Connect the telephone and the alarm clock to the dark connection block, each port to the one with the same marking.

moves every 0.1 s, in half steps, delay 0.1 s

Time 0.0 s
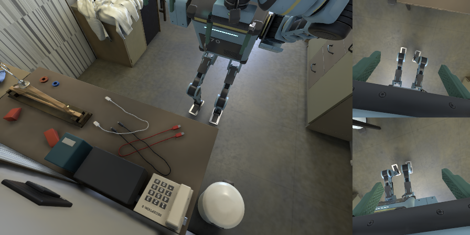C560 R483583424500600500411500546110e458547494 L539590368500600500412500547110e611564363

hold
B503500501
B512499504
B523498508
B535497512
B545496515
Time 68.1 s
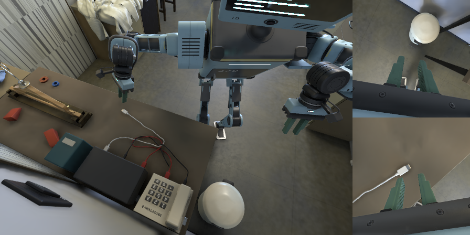C560 R435650362473595482446501584027e439633440 L602638310496595468401500512027e681591335

R467486531500538502500e504458522
R474490523500538502500e501454516
R481494518500538502500e498452511
R485496509500538500500e496454503
R490498502500538500500e491464487
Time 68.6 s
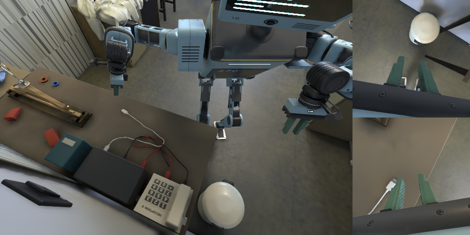C560 R427647369467594493480500598027e440621446 L602638310496595468401500512027e681591335

R495502497500538502500
R499504492500538502500
R503504485500538500500
R508508480500538500500
R512510475500538502500
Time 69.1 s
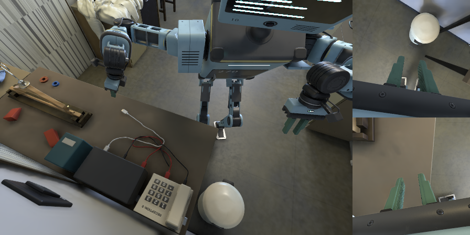C560 R427648367467594506516500599027e436616439 L602638310496595468401500512027e681592335

R515512471500538502500
R518514466500538500500
R522516463500538500500
R522516463500534500500
R520514468500528500500
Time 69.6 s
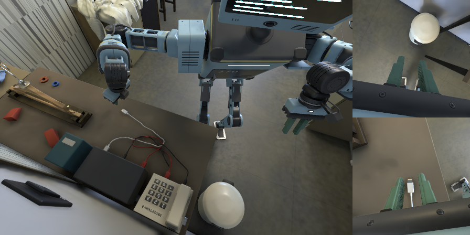C560 R432652358471594517550500587027e431615424 L602638310496595468401500512027e681592335

R512508479500518502500
R504502491
hold
hold
R504524497
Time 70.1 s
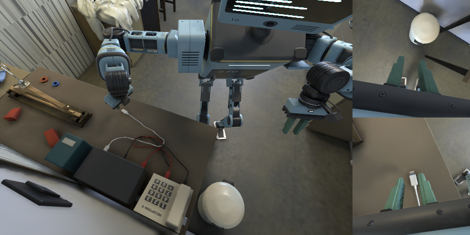C560 R434653355472594521559500580027e430614417 L602638310496595468401500512027e681592335

R506544497
R506546497
R504540497
R502534498
R500526500
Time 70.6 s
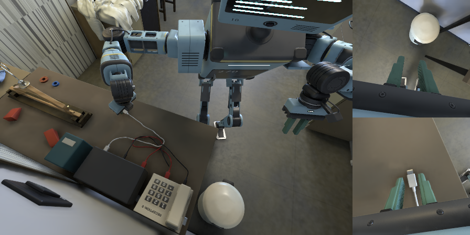C560 R435663354472594521559500581027e430615417 L602638310496595468401500512027e681592335

R500516500
hold
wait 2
R500502500
R500504500e498508502
hold
